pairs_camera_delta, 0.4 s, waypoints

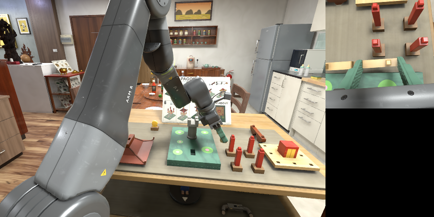R 241 106 674, 53 80 27, -8 37 -93, 61. Base. Camera 1299, 0 -94 -34

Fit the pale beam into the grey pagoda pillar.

position x=-7 y=-60 z=+0 rotation rx=+7.6 ry=-20.8 rz=-17.4 grip=-10 | base forward=+0 left=+0 turn_left=+0.0
